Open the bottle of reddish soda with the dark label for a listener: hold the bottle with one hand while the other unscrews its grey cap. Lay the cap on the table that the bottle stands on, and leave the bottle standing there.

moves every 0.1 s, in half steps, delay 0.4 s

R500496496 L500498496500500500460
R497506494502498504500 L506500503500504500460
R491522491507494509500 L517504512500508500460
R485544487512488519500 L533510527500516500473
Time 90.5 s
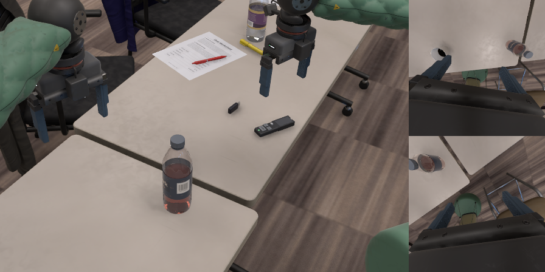C541 R553666486500600500576500565110e678630480 L450656432500600500576500565110e416622312

R478562482515484527500 L546514540500522500500
R472580479518480534500e533554505 L557520551500528500500e517508573
R466588477520478538500e534558503 L564522554502532500500e522508576
R461594474522476540500e536564502 L566524556502534500500e524512582
R461594472524474542500e532570503 L566526558500534500500e525518586
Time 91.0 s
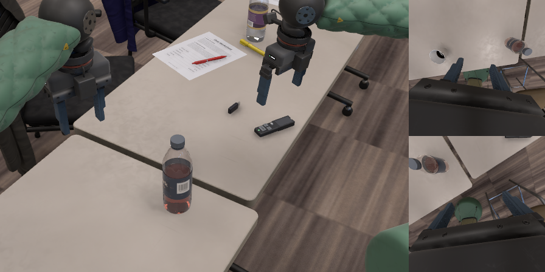C541 R551673484491599505572503569110e680634480 L454658436500600500581500558059e417622315

R459590474524474542500e530568503 L566530558500534500500e529520590
R457592474522474542500e524568504 L568534560500536500500e531524587
R455592474522476542500e517566504 L566536558502536500500e530526583
R453586477522476542500e507562507 L562534554502534500500e532526579
R451584477522476542500e497560510 L559538552502532500500e532530577
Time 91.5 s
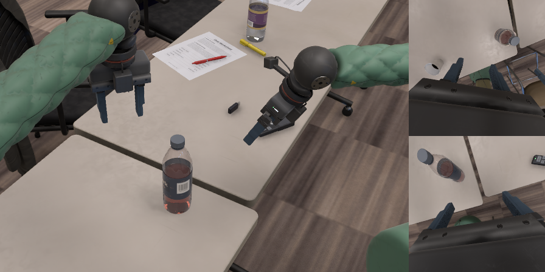C541 R542696479456588517554510584110e690649480 L471664451500600499594500533059e422624333

R454576480522476538500 L555540547500530500500e531534573
R454568484519478534500 L548542539500528500500e529534565
R452564487517480532500 L542546534500526498500e524536558
R455554490515484529500e464554522 L531544527502522500500
R467536493512488521500 L518532514502516500500
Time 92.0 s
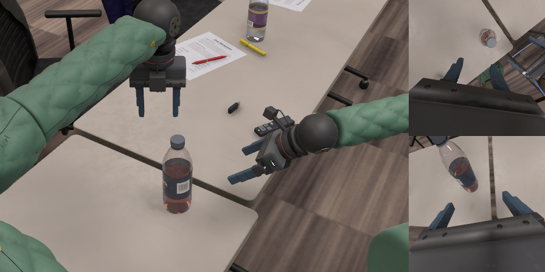C541 R530719474425563519531509595110e695665481 L487674467500600500600500503059e429628352

R475520494507492513500e481544512 L508522503502512500500
R484510498505494510500e490552505 L502514498500508500500e501518512
R488506497e494548503 L502510498e503516514
L502504500500502500500
hold
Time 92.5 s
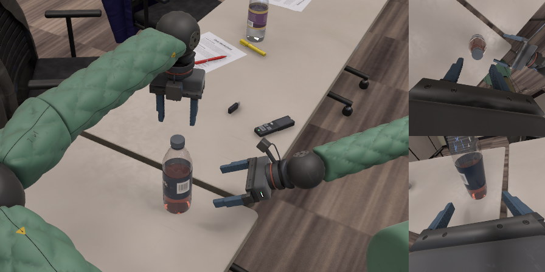C541 R520733472410541513515501599110e690678485 L495685474500600500599500484059e434635363

R500496498502500502500
L500496496
R500498498500500500500
hold
L500496496
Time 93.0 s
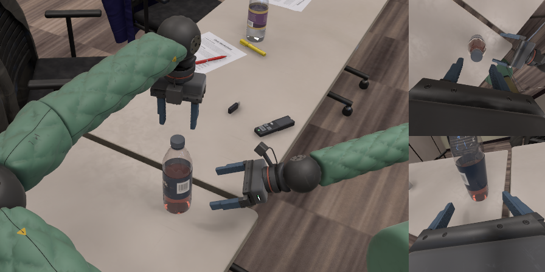C541 R518735471408538512513500599110e689686485 L495688475500600500598500480059e434636364

L499494494
hold
hold
hold
R484498502 L500506496
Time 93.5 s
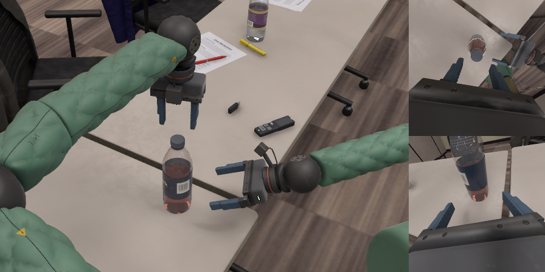C541 R518735472408537512513500599110e689686485 L495687474500600500598500480059e434636364

R466502503e464524518 L500514498
R446504505e446542523 L498526498
R434506507e436550526 L498532498
R427502509e424552526 L500536498
R426500507500500500497e428558521 L500534498502500500497
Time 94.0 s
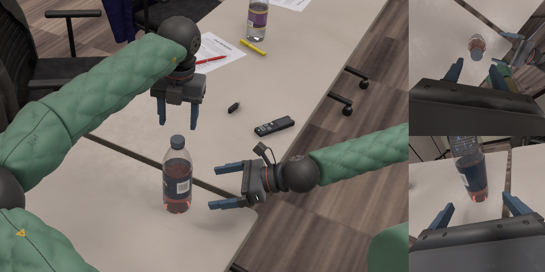C541 R516735472408537512513500599110e688686486 L496688474500600500598500480059e433636364

R434498507e435554517 L502530496
R446500505e443546512 L502526496
R460498504502500500497 L502518496500500500497
R472498501 L500512498
R486496499500500502497 L500504498500500500497
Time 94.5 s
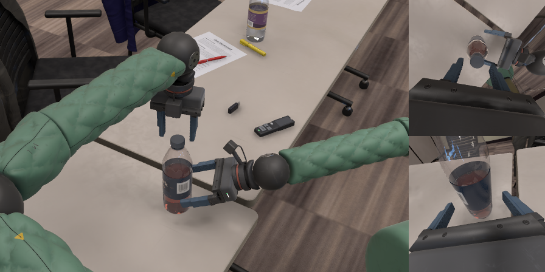C541 R498736474408538512513500599108e673698491 L495697475500600500598500480059e432640364

hold
R500496498500500500497
L500496496
R500496498502500500497
hold
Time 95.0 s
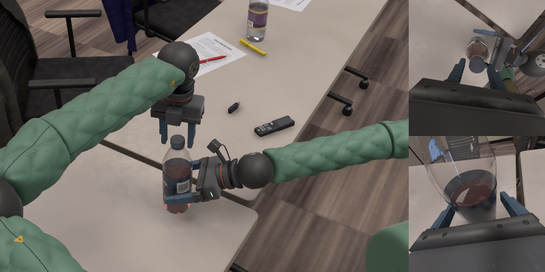C541 R491737475408537512513500599101e664704493 L495702474500600500598500480050e432643365

R500498496500500500497 L500496498500500500497
hold
R500496498500500500497
R500496498
R500496498500500500497
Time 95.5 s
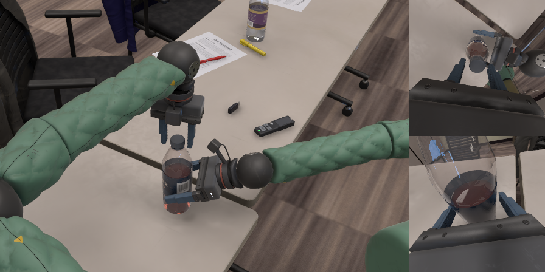C541 R491737476408537512513500599092e664704493 L495701474500600500598500480050e432643365

hold
R500496498500500500497
hold
R500498496500500500497
hold
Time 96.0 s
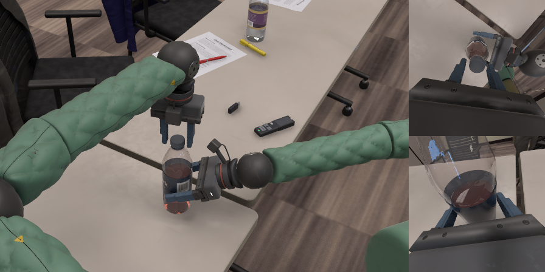C541 R491737476408537512513500599086e664704493 L495701474500600500598500480047e432643365

R500498496502500500497
R500496498
R500496498500500500497
hold
R502498498500500500497
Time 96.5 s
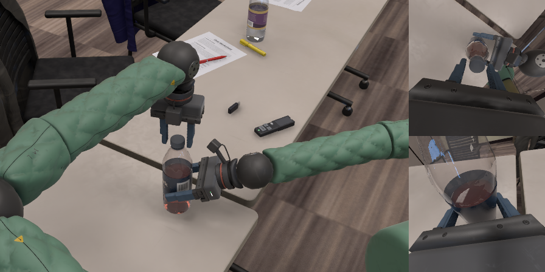C541 R491737475408537512513500599077e664704493 L495701474500600500598500480047e432643365

hold
R500496496500500500497
hold
R500496496500500500497
R500496498
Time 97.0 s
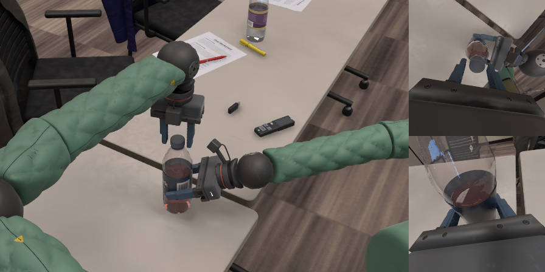C541 R491737476408537512513500599071e664704493 L495701474500600500598500480047e432643365

R500496498500500500497
hold
hold
hold
hold
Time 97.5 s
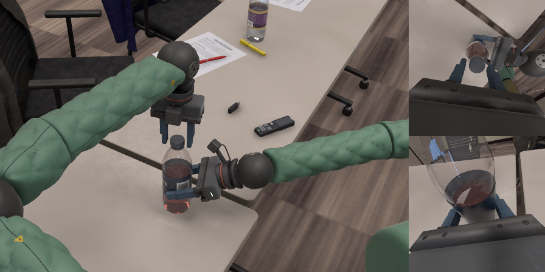C541 R491737475408538512513500599067e664704493 L495701474500600500598500480047e432643365

hold
hold
R500494496
hold
hold
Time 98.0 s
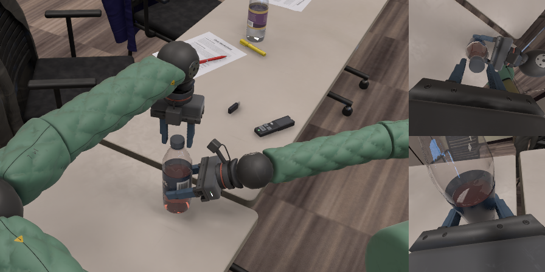C541 R491737475408538512513500599067e664704493 L495701474500600500598500480047e432643365

hold
L500498496500500500460
L500498498500500500460
L500498498500500500460
L500496498500500500460
hold
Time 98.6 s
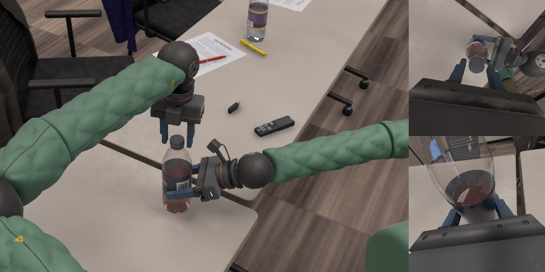C541 R491737475408538512513500599067e664704493 L495701474500600500598500480047e432643365

hold
hold
hold
L500496496502494500500
L500496496502484500500
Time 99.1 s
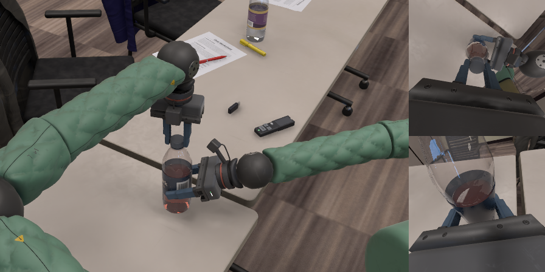C541 R491737475408538512513500599067e664704493 L495702475500600500598500480032e432643365

L500496496500470500500
L502496498500454500500
L502496498500440500500e511490509
L500496498500426500500
L500496496500412500500
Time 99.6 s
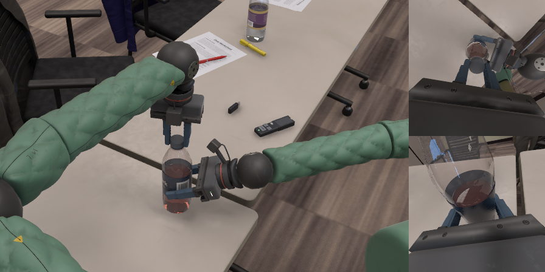C541 R491737475408538512513500599067e664704493 L495702474500600500599500488032e432643364

R500494496 L500496496502398500500e513480505
L500496496502394500500
L500494496500388500500e519472506
L500496498500392500500
L500496498500392500500e521474510
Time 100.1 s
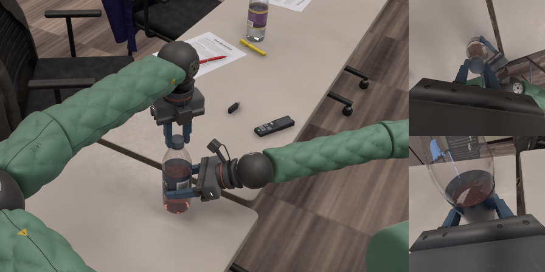C541 R491737475408538512513500599067e664704493 L495701475500600500587500549032e433639364

L500496496500392500500
L500496496500390502500
L500496496500390502500e525470510
L500496496500388500500
L500496496500390500500e529466509
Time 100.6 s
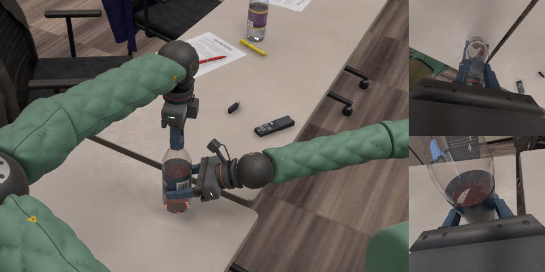C541 R490737475408538512513500599067e664704493 L495701475500600500507500600032e437629363

L500496496500390500500
L500496496498390500500
L500496496498388500500e537466512
L500496496498390500500
L502494496500388500500
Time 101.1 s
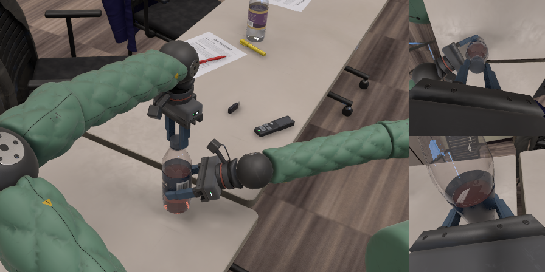C541 R490737475408538512513500599067e664704493 L495701475500600500422500562032e442619362

L502496496500392500500e544466514
L499496494498390500500
L500496496498390500500
L502496496500388500500e552466517
L502494496500390498500
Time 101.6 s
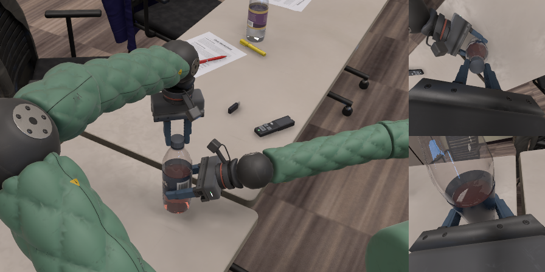C541 R491736475408538512513500599067e664704493 L495701475500600500405500469032e450607361

L502494496500390498500e560468518
L500496496500398498500e544484520
L502494498500414498500e504512518
L498494498500438500500e475530515
L498490496500468500500
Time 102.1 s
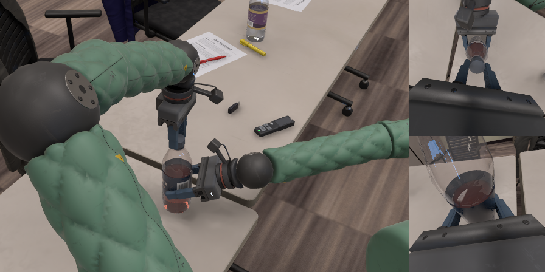C541 R491736475408537512513500599067e664704493 L495701475500600500474500404032e464594361

L500488496
L504488496500500500500
hold
L500496498
hold
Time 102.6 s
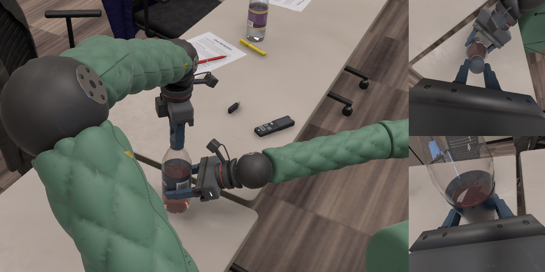C541 R490737475408538512513500599067e663704493 L495700475500600500529500404032e466592361

hold
hold
L500496496
hold
hold
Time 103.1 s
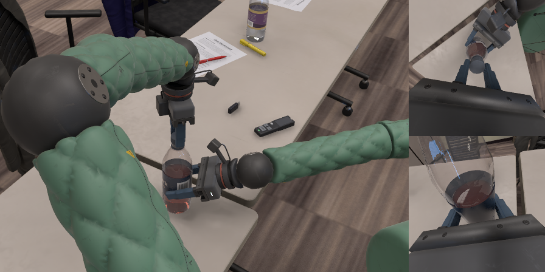C541 R491737475408538512513500599067e664704493 L495699475500600500529500404032e467592361

L498484496
L493470495
L482458486
L467458475e474506482
L446468461e439526468
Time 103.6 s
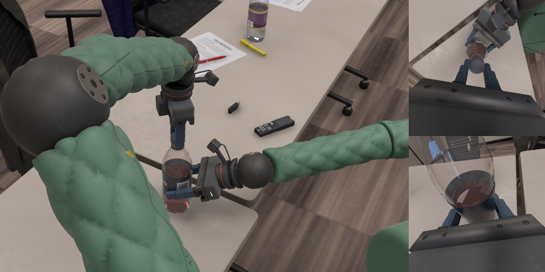C541 R491736475408538512513500599067e664704493 L495699474500600500529500404032e467592361

L429484451e426532461
L414504444e428532459
L416520444e420548460
L429550449e423560474
L440578458e425576489
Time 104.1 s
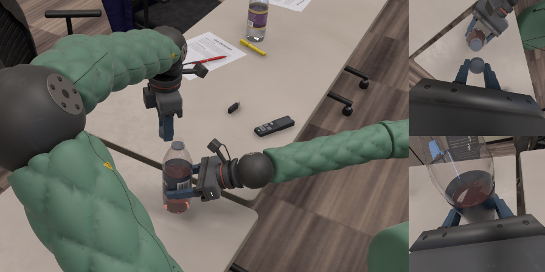C541 R491736475408538512513500599067e664704493 L487691469500600500529500404032e461591353

L459596472e437582508
R502496498 L474604482
L487608489
L495610492e461586536
L497610494e459594536
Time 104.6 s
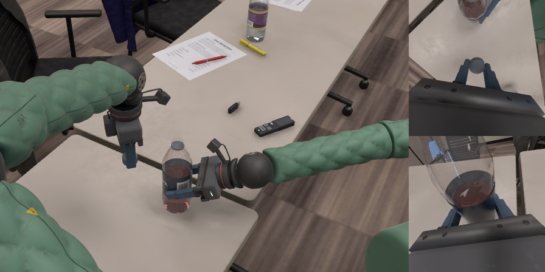C541 R491736475408538512513500599067e664704493 L468703457500600500529500404032e441601341

L495608494
R498496496 L498600496e482574538
L502586498e475586531
L502566498e476578522
L500554496e486558521
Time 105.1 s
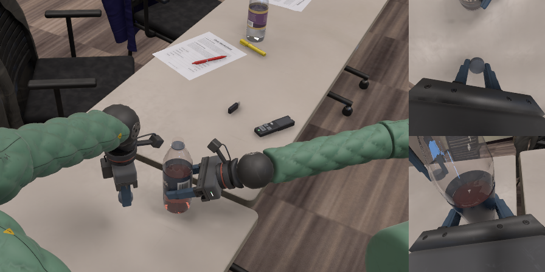C541 R491736475408538512513500599067e664704493 L465732455500600500529500404032e431619345

L500536498e498534522
L500524498
L500514498
L500508498
L500502498
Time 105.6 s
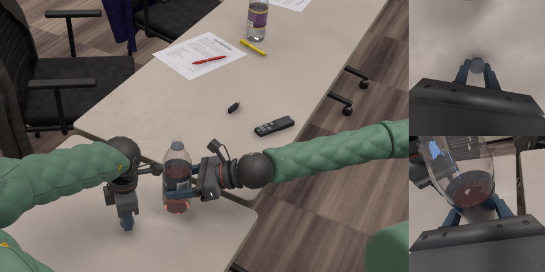C541 R491737475408538512513500599067e664704493 L465751455500600500529500404032e426634350

hold
hold
R500496498
hold
hold
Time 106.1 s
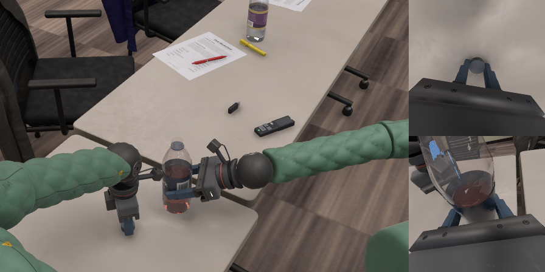C541 R491737475408538512513500599067e664704493 L466754455500600500529500404032e426636352

hold
hold
hold
hold
hold
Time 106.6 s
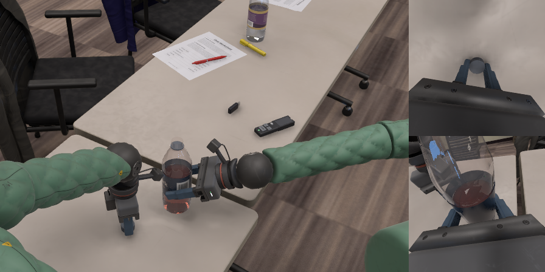C541 R490737475408538512513500599067e664704493 L466754455500600500529500404032e426636352

R500496498500500500534 L500498498500500500520
hold
hold
hold
hold
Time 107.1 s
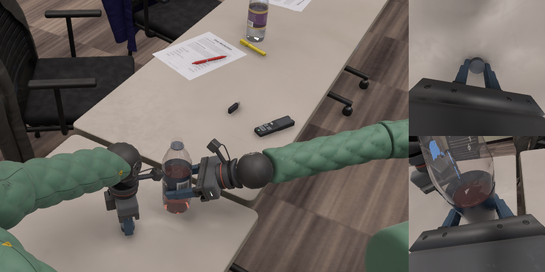C541 R490737475408538512513500599067e664704493 L466754455500600500529500404032e426636352

hold
R504498496 L500494496
R520496494 L500482496
R539494492 L500464498
R561488490 L500444498
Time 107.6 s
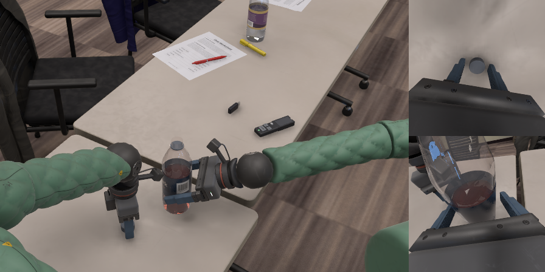C541 R490736475408538512513500599101e664704493 L466755455500600500529500404052e426636352

R575486486 L502434498
R583480486 L500426498
R579476486 L500428498
R565474487 L500440498
R547476491502500500500 L500454498
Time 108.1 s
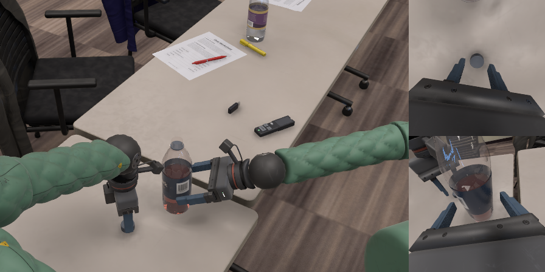C541 R500735474408538512513500599101e671702491 L465747455500600500529500404052e426633350

R523484494 L498476498
hold
hold
hold
L502496496
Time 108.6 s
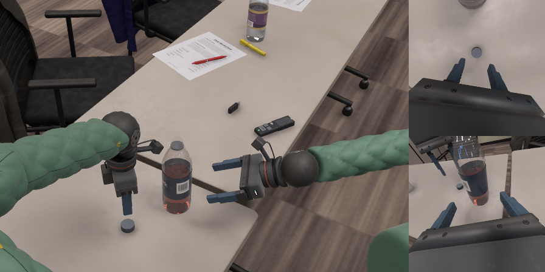C541 R516730472408537512513500599101e690696484 L466732455500600500529500404052e426626345

R502496498
L502494496
L502496498
L502496498
hold
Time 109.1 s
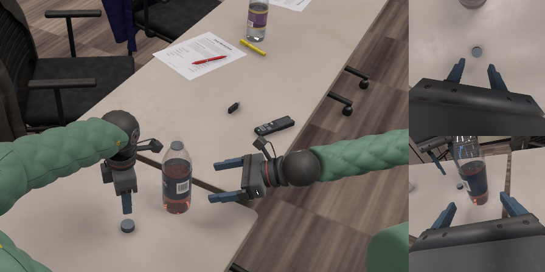C541 R517730472408537512513500599101e691696484 L466732455500600500529500404052e426626345

hold
hold
hold
hold
hold
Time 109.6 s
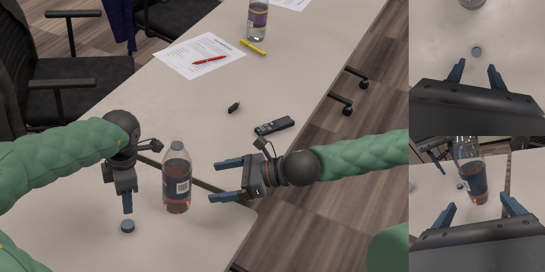C541 R517730472408537512513500599101e691696484 L466732455500600500529500404052e427626345

hold
hold
hold
hold
hold
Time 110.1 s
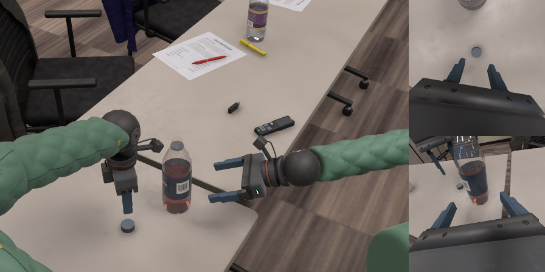C541 R517730472408537512513500599101e691696484 L466732455500600500529500404052e426626345

hold
hold
hold
hold
hold
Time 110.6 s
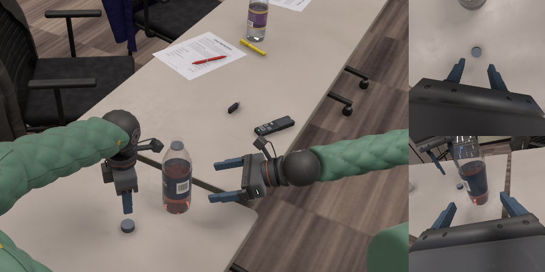C541 R517730472408537512513500599101e691696484 L466732455500600500529500404052e426626345

hold
hold
hold
hold
hold
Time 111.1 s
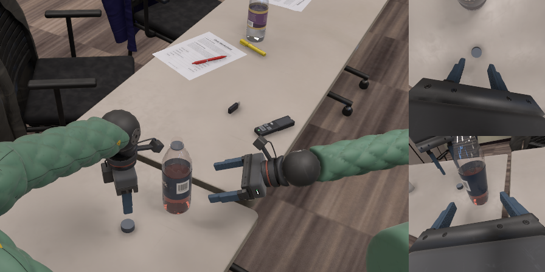C541 R517730472408537512513500599101e691696484 L466732455500600500529500404052e426626345

done
